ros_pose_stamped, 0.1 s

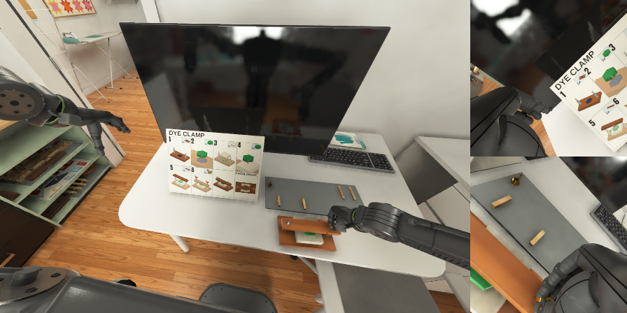R 394 -287 98, -20 -2 -98, 97 11 -20, 3, tips 12 30 103, 17 40 102, 3 52 105, -11 50 101, -23 47 91. L 402 401 383, 0 0 -100, -100 0 0, 81, tips 13 10 103, 18 -89 104, 3 -90 105, -11 -90 102, -24 -88 86. Base. Camera 130 14 664, 69 12 -72, 17 -99 0
right_pose: {position: {x: 0.3936, y: -0.2870, z: 0.0983}, orientation: {x: -0.663, y: -0.742, z: 0.076, w: 0.067}}
right_gripper: {position: 0.0028}
right_thumb: {thumb_x: 0.0117, thumb_y: 0.0304, thumb_z: 0.1035}
right_index: {index_x: 0.0170, index_y: 0.0399, index_z: 0.1015}
right_middle: {middle_x: 0.0029, middle_y: 0.0517, middle_z: 0.1048}
right_ring: {ring_x: -0.0106, ring_y: 0.0502, ring_z: 0.1012}
right_little: {little_x: -0.0230, little_y: 0.0469, little_z: 0.0915}
left_pose: {position: {x: 0.4017, y: 0.4007, z: 0.3830}, orientation: {x: 0.707, y: -0.707, z: 0.000, w: 0.001}}
left_gripper: {position: 0.0806}
left_thumb: {thumb_x: 0.0126, thumb_y: 0.0104, thumb_z: 0.1033}
left_index: {index_x: 0.0177, index_y: -0.0890, index_z: 0.1043}
left_middle: {middle_x: 0.0034, middle_y: -0.0895, middle_z: 0.1052}
left_ring: {ring_x: -0.0106, ring_y: -0.0901, ring_z: 0.1021}
left_little: {little_x: -0.0237, little_y: -0.0879, little_z: 0.0857}
base: {forward: 0.0000, left: 0.0000, turn_left: 0.000}

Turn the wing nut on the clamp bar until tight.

right_pose: {position: {x: 0.3984, y: -0.2858, z: 0.0941}, orientation: {x: -0.792, y: -0.601, z: 0.066, w: 0.083}}
right_gripper: {position: 0.0000}
right_thumb: {thumb_x: 0.0172, thumb_y: 0.0630, thumb_z: 0.0846}
right_index: {index_x: 0.0170, index_y: 0.0318, index_z: 0.0975}
right_middle: {middle_x: 0.0039, middle_y: 0.0377, middle_z: 0.0988}
right_ring: {ring_x: -0.0102, ring_y: 0.0465, ring_z: 0.1006}
right_little: {little_x: -0.0228, little_y: 0.0470, little_z: 0.0912}
left_pose: {position: {x: 0.4024, y: 0.4013, z: 0.3825}, orientation: {x: 0.707, y: -0.707, z: 0.000, w: 0.002}}
base: {forward: -0.0001, left: 0.0000, turn_left: 0.000}
